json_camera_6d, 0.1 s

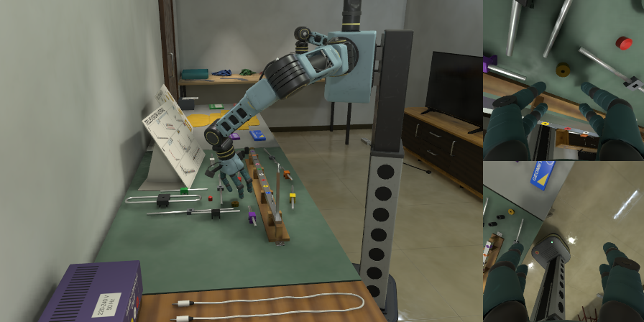R 284 -379 1901, 1 95 33, 79 -20 57, 112, tips 19 -66 131, 19 66 131, -19 66 131, -19 -66 131. L -7 92 1326, 29 82 49, -57 -26 78, 50, tips 19 33 131, 19 -33 131, -19 -33 131, -19 33 131. Base. Camera 579, -1 -94 -33
{"right": {"position": [0.284, -0.379, 1.901], "rotation": [-0.607, -0.255, 0.753, 0.795, -0.205, 0.572], "gripper": 0.112, "thumb": [0.019, -0.066, 0.131], "index": [0.019, 0.066, 0.131], "middle": [-0.019, 0.066, 0.131], "ring": [-0.019, -0.066, 0.131]}, "left": {"position": [-0.007, 0.092, 1.326], "rotation": [-0.766, 0.510, -0.392, -0.572, -0.262, 0.777], "gripper": 0.050, "thumb": [0.019, 0.033, 0.131], "index": [0.019, -0.033, 0.131], "middle": [-0.019, -0.033, 0.131], "ring": [-0.019, 0.033, 0.131]}, "base": [0.000, 0.000, 0.000]}

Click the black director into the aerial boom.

{"right": {"position": [0.283, -0.379, 1.901], "rotation": [-0.607, -0.255, 0.753, 0.795, -0.205, 0.572], "gripper": 0.112, "thumb": [0.019, -0.066, 0.131], "index": [0.019, 0.066, 0.131], "middle": [-0.019, 0.066, 0.131], "ring": [-0.019, -0.066, 0.131]}, "left": {"position": [-0.008, 0.101, 1.328], "rotation": [-0.766, 0.510, -0.392, -0.573, -0.262, 0.777], "gripper": 0.033, "thumb": [0.019, 0.021, 0.131], "index": [0.019, -0.021, 0.131], "middle": [-0.019, -0.021, 0.131], "ring": [-0.019, 0.021, 0.131]}, "base": [0.000, 0.000, 0.000]}
